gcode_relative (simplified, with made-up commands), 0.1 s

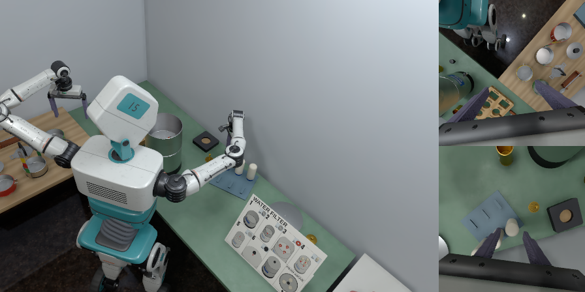R 598 -364 161, 0 0 -100, 84 55 0, 62. L 301 386 406, 0 0 -100, -32 95 0, 128. Base. Camera -756 -521 1586, 69 11 -72, 28 -95 11

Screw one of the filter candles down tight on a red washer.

T1 G91 G1 X0.0 Y0.2 Z-9.8 A-0.3 B-0.4 C0.0 S61.8
